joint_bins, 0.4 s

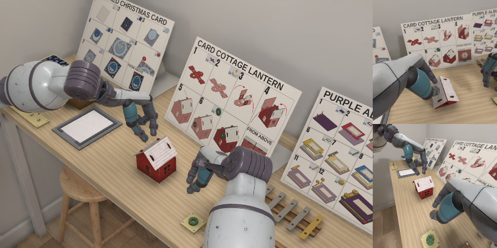R joints 96 48 -49 95 102 -72 -1, 759 -155 91, -31 35 -88, 69 73 5, 2, tips 21 42 153, 24 74 155, 9 54 93. L joints 104 42 -58 115 53 -81 80, 777 50 130, 5 -41 -91, -99 -14 0, 2, tips 21 -42 153, 24 -74 155, 9 -54 93. Torso joints 293. Base. Camera 150 -786 1006, 53 57 -63, 73 -68 0

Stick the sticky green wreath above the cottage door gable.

131 124 130 101 149 80 49 4 128 128 128 128 128 128 128 128 128 146 114 113 122 125 102 124 4 128 128 128 128 128 128 128 128 128 127 128 128 128
